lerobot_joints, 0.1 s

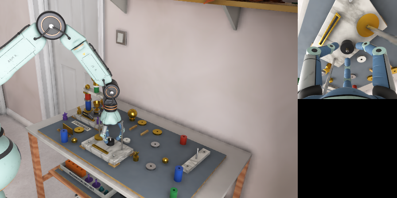R joints 33 36 104 7 33 -50, 394 -277 73, 0 0 -100, 98 18 0, 50, tips 0 -33 146, 29 16 146, -28 17 146. Torso joints 278. Base. Camera -355 -1022 754, 74 53 -41, 60 -80 6
{"j1.pos": 33.5, "j2.pos": 36.3, "j3.pos": 104.1, "j4.pos": 7.4, "j5.pos": 33.5, "j6.pos": -49.6, "grip.pos": 35, "thumb_x.pos": 0.0, "thumb_y.pos": -33.2, "thumb_z.pos": 146.4, "index_x.pos": 28.5, "index_y.pos": 16.2, "index_z.pos": 146.2, "middle_x.pos": -28.4, "middle_y.pos": 16.9, "middle_z.pos": 146.4, "t1.pos": 278.2, "forward.pos": 0.0, "left.pos": 0.0, "turn_left.pos": 0.0}

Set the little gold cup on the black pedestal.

{"j1.pos": 32.0, "j2.pos": 33.8, "j3.pos": 99.8, "j4.pos": 5.7, "j5.pos": 39.8, "j6.pos": -45.0, "grip.pos": 39, "thumb_x.pos": 0.0, "thumb_y.pos": -36.1, "thumb_z.pos": 146.4, "index_x.pos": 30.1, "index_y.pos": 17.2, "index_z.pos": 146.1, "middle_x.pos": -30.5, "middle_y.pos": 17.9, "middle_z.pos": 146.4, "t1.pos": 278.2, "forward.pos": 0.0, "left.pos": 0.0, "turn_left.pos": 0.0}
